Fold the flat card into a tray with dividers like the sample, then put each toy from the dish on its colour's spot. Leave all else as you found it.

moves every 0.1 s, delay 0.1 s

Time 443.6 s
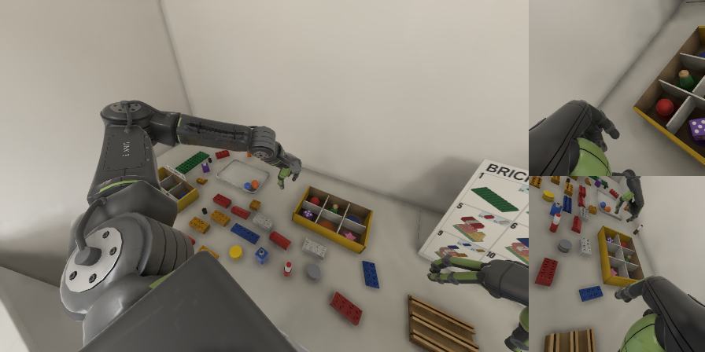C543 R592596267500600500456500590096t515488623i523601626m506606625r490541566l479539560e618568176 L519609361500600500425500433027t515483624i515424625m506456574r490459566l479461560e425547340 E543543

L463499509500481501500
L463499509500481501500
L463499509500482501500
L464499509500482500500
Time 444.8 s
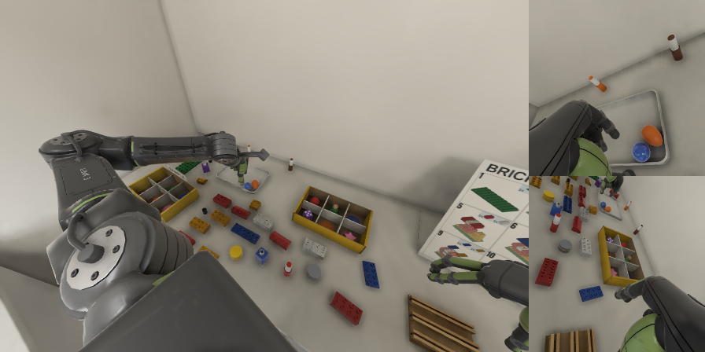C543 R592596267500600500456500590096t515488623i523601626m506606625r490541566l479539560e618568176 L480613371500600500490500401027t515483624i515424625m506456574r490459566l479461560e404556324 E543543

hold
L504507502500505500500
L507516505500510500500
L506521504500511500500
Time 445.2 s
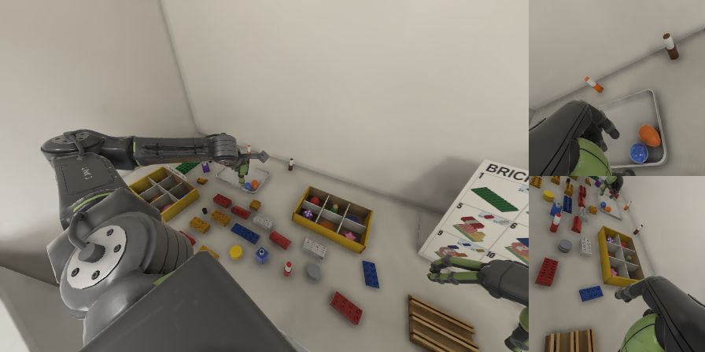C543 R592596267500600500456500590096t515488623i523601626m506606625r490541566l479539560e618568177 L481616372500600500484500401027t515483624i515424625m506456574r490459566l479461560e404556325 E543543

L504522502500510500500
L501520500500506500500
L500515500
L500507499
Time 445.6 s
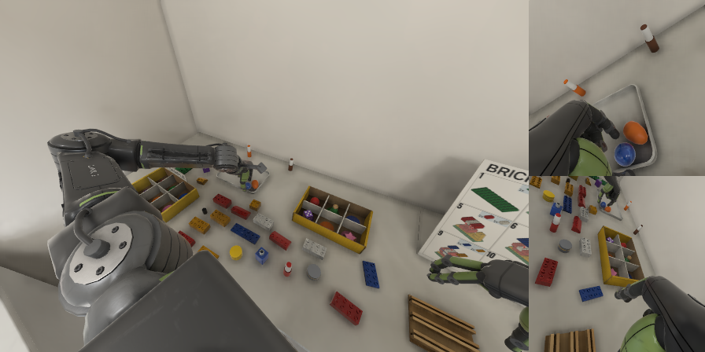C543 R592596267500600500456500590096t515488623i523601626m506606625r490541566l479539560e618568176 L482625373499600499473499404027t515483624i515424625m506456574r490459566l479461560e405555326 E543543

L501501499
L500499499
hold
Lt500495500i500504500
hold
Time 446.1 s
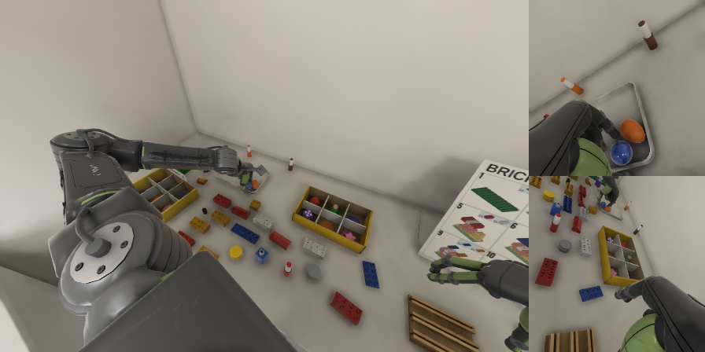C543 R592596267500600500456500590096t515488623i523601626m506606625r490541566l479539560e618568177 L482626373500600500473499404027t515483624i515424625m506456574r490459566l479461560e406555327 E543543

Lt500495500i500504500
Lt500496500i500504500
Lt500496500i500504500
Lt500496500i500504500
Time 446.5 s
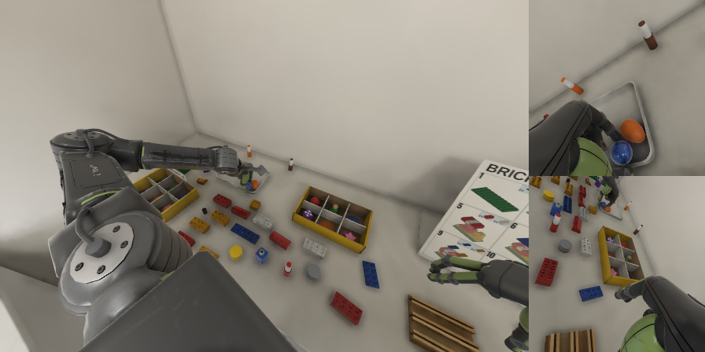C543 R592596267500600500456500590096t515488623i523601626m506606625r490541566l479539560e618568177 L482626373500600500473499404020t515477624i515429625m506457574r490459566l479461560e406555327 E543543

Lt500501500i500504500
Li500504500
Lt500498500i500501500
Lt500492499i500505499m500500499r500500499l500499498
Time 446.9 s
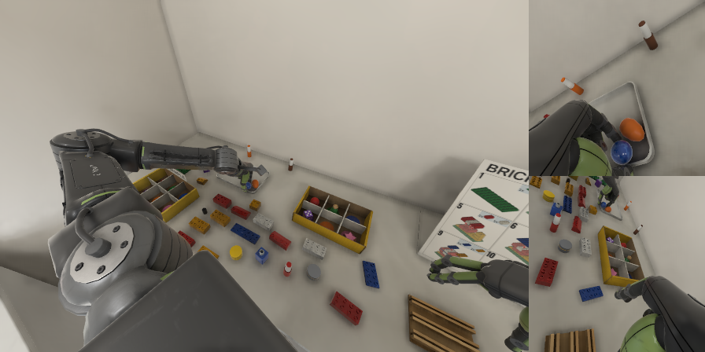C543 R592596267500600500456500590096t515488623i523601626m506606625r490541566l479539560e618568176 L482626373500600500473499404018t515477625i515432625m506457574r490459566l479461560e406555326 E543543

Lt501487498i501509498m500500497r500500497l500500497
Lt501488497i502510497l501500497
Lt501488497i502512497m500500497r500500497l501500497
Lt501488497m500500497r500500497
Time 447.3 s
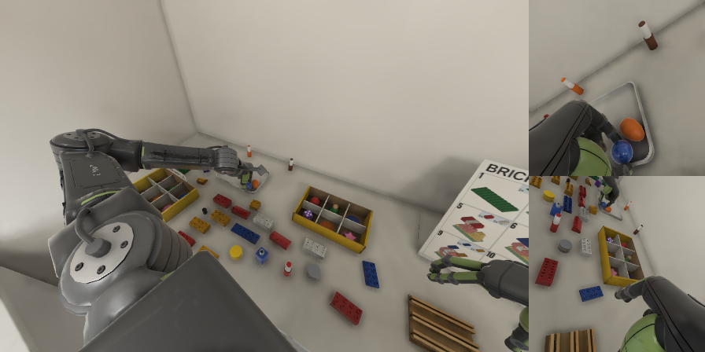C543 R592596267500600500456500590096t515488623i523601626m506606625r490541566l479539560e618568177 L482626373500600499473499404014t515474624i516434625m506456571r490460563l479461557e406555327 E543543

Lm500500497l500500498
Lm500500497r500500497l500500498
hold
Lm500500497r500499497l500499498
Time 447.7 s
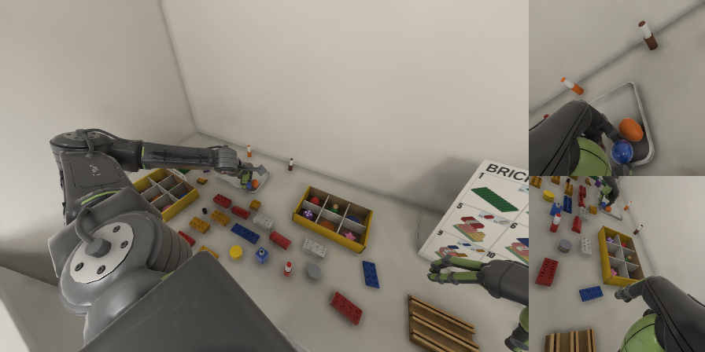C543 R592596267500600500456500590096t515488623i523601626m506606625r490541566l479539560e618568177 L482626373500600499473499404014t515474624i516434625m506456568r490460560l479461554e406555327 E543543

hold
L500500500
Lm500499497r500499498l500499498
hold
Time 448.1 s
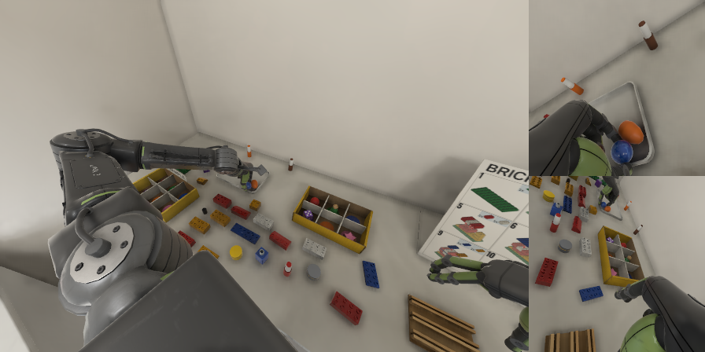C543 R592596267500600500456500590096t515488623i523601626m506606625r490541566l479539560e618568177 L482626373500600499473499404014t515474624i516434625m507456565r490459558l479460553e406555327 E543543

hold
L500494500r499499499l500499499
L500488500
L501485500
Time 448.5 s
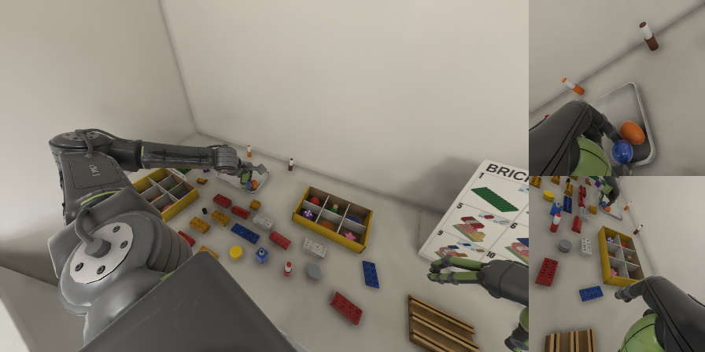C543 R592596267500600500456500590096t515488623i523601626m506606625r490541566l479539560e618568176 L482625373500600499473499404014t515473624i516434625m507455563r490458556l478459551e406555326 E543543

L502486499
L503485498
L504483497
L505480497
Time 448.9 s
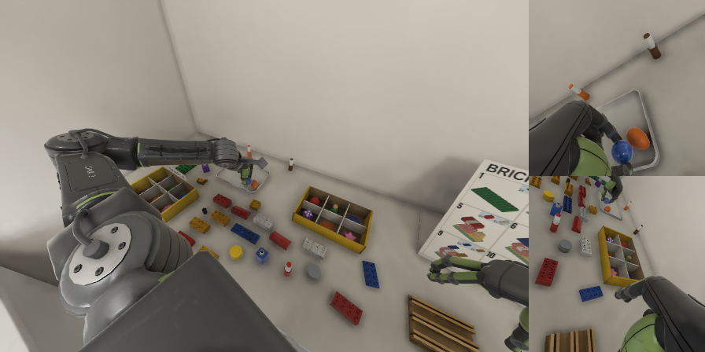C543 R592596267500600500456500590096t515488623i523601626m506606625r490541566l479539560e618568177 L483619373500600500473500404014t515473624i516434625m507455563r490457556l478458551e405555326 E543543

L507479497500501500500
L511479495500505500500
L515481494500509500500
L518486492500514500500
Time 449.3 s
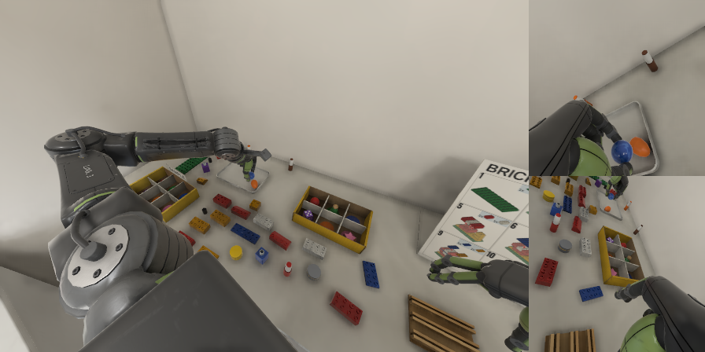C543 R592596267500600500456500590096t515488623i523601626m506606625r490541566l479539560e618568177 L487610371500600500468500405014t515473624i516434625m507455563r490457556l478458551e406555326 E543543

L521491491500517500500
L523495490500518500500
L523498490500518500500
L523499490500519499500
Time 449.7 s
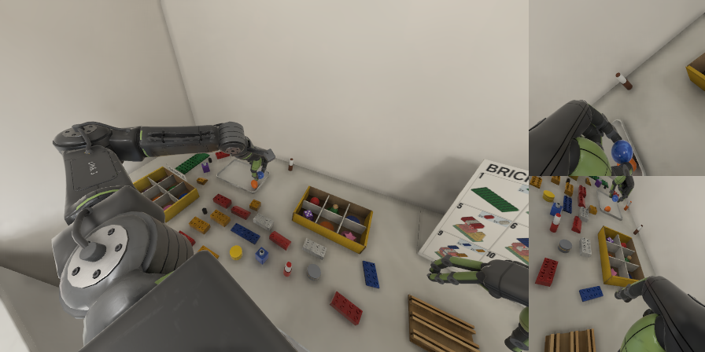C543 R592596267500600500456500590096t515488623i523601626m506606625r490541566l479539560e618568177 L497607368499600500445499416014t515473624i516434625m507455563r490457556l478458551e408553329 E543543

L523499490500519499500
L523499490500518500500e511494509
L523499490500518500500t502488497r500499500e514492509
L523499490500518499500e513494510
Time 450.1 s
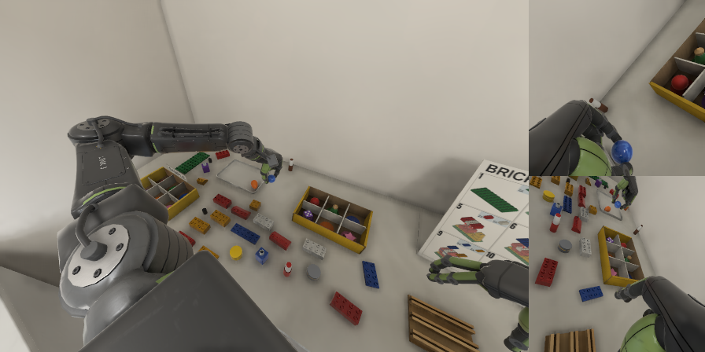C543 R592596267500600500456500590096t515488623i523601626m506606625r490541566l479539560e618568176 L507608364499600500424499435014t515473624i516434625m507455563r490457556l478458551e413552333 E543543

L523499490500519499500e513494509
L522499490500519500500
L523498490500518500500
L523499490500518499500
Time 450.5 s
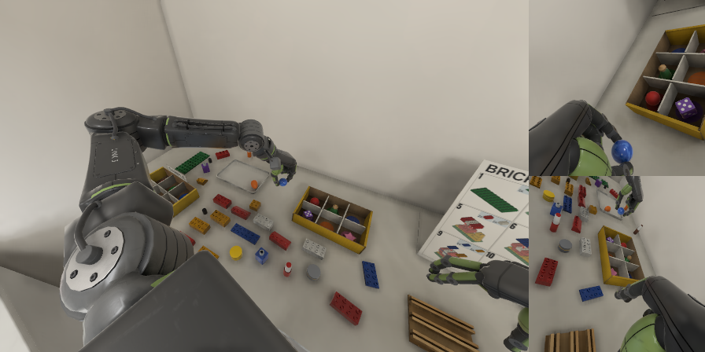C543 R592596267500600500456500590096t515488623i523601626m506606625r490541566l479539560e618568176 L518607359499600500407499463014t516473624i516434625m507455563r490457556l478458551e422548339 E543543

L523499490500518499500
L522499490500518500500
L522498490500519500500
L523498490500519499500
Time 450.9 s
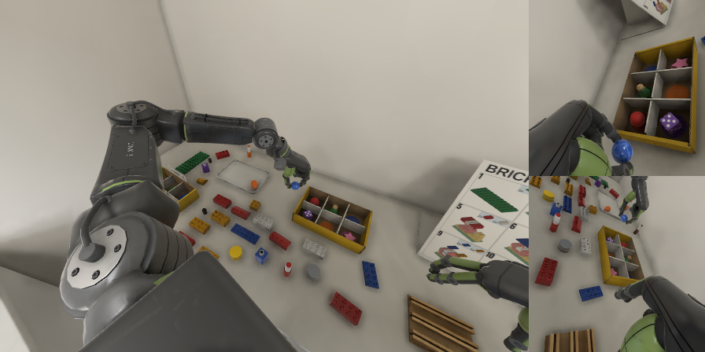C543 R592596267500600500456500590096t515488623i523601626m506606625r490541566l479539560e618568176 L527607355499600500401499486014t516473624i516434625m507455563r490457556l478458551e429547342 E543543

L523499489500518499500
L522499489500518500500
L522499490500519500500
L523499490500519499500e527499507
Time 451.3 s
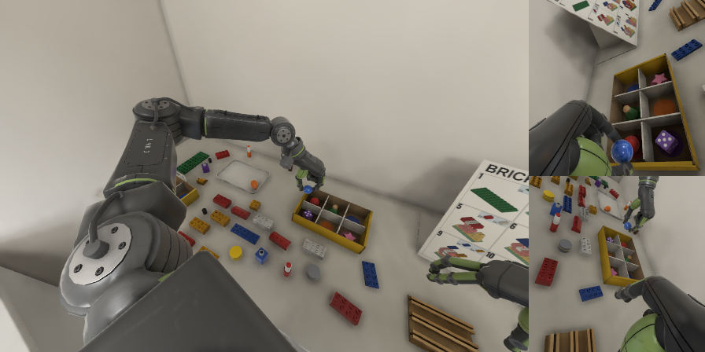C543 R592596267500600500456500590096t515488623i523601626m506606625r490541566l479539560e618568176 L537607351499600500401499515014t516473624i516434625m507455563r490457556l478458551e439547346 E543543

L522499490500518499500
L522498490501518500500
L522499490501519500500
L523499490500519499500
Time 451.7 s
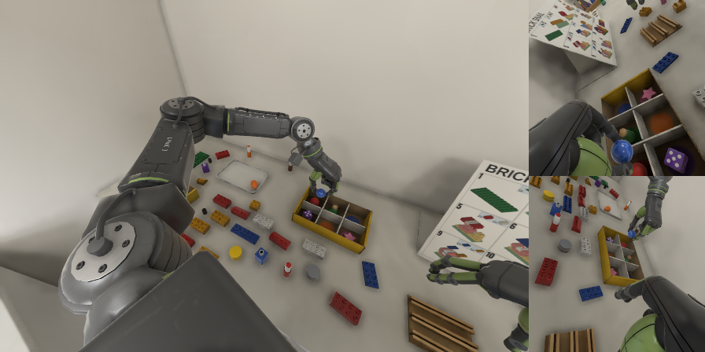C543 R591596267500600500456500590096t515488623i523601626m506606625r490541566l479539560e618568176 L548607347500600500409500542014t516473624i516434625m507455563r490457556l478458551e452547349 E543543

L522499490500518499500
L522499490500518500500
L522499490500518500500
L522499490500518500500e538503496
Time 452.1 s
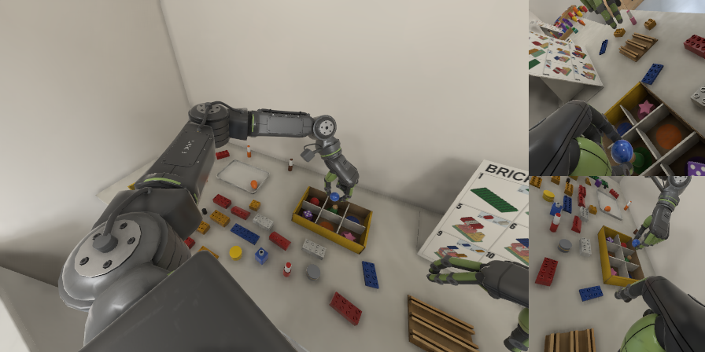C543 R591596267500600500456500590096t515488623i523601626m506606625r490541566l479539560e618568176 L558608343500600500425500566014t516473624i516434625m507455563r490457556l478458551e467551350 E543543

L522499490500518500500e540503494
L522499490501519500500e539503491
L521500491501519499500
L519501492500518499500
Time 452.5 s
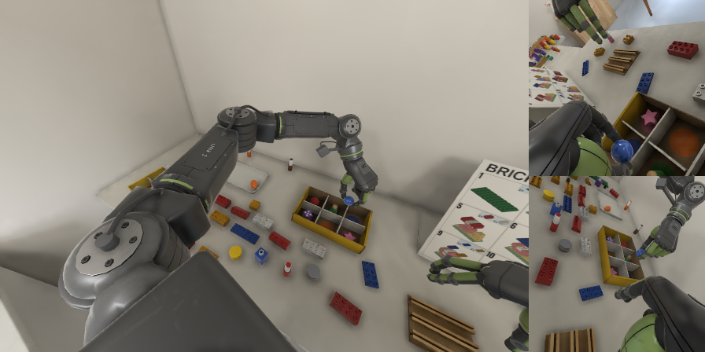C543 R591596267500600500456500590096t515488623i523601626m506606625r490541566l479539560e618568176 L568607338500600500446500584014t516473624i516434625m507455563r490457556l478458551e483552347 E543543

L517504493500518500500
L513507494500517500500
L508510496500515500500
L504510498501509500500
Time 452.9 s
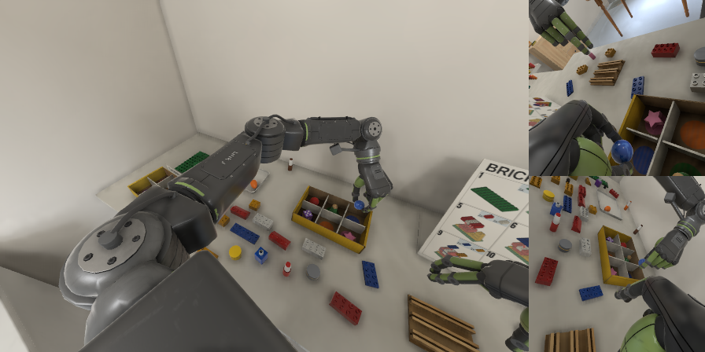C543 R591596267500600500456500590096t515488623i523601626m506606625r490541566l479539560e617568176 L575610336500600500471500596014t516473624i516434625m507455563r490457556l478458551e499555341 E543543

L501509499
L498504500
hold
hold
